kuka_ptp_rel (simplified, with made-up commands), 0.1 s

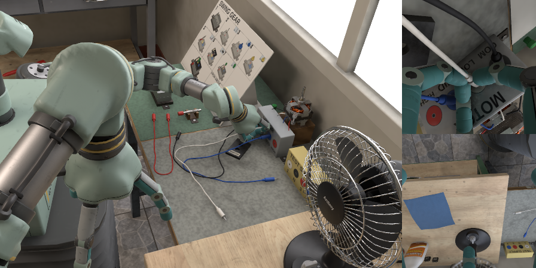R joints 167 54 -116 109 -97 149 106, 257 -301 396, -1 0 -100, 34 94 0, 142, tips 0 -82 147, 71 41 147, -71 41 147. L joints 69 39 -68 93 69 -111 3, 661 316 39, 57 36 -74, -26 93 25, 5, tips 0 13 133, 9 -4 133, 0 -8 132. Torso joints 303. Camera 314 -677 881, 12 75 -65, 99 -11 7

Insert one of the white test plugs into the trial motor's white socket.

R: PTP_REL {A1 -0.10, A2 -0.06, A3 0.00, A4 -0.06, A5 0.00, A6 -0.06, A7 0.01}
L: PTP_REL {A1 -0.04, A2 -0.12, A3 0.00, A4 -0.51, A5 -0.28, A6 0.48, A7 -0.44}
L: GRIP(24.9)
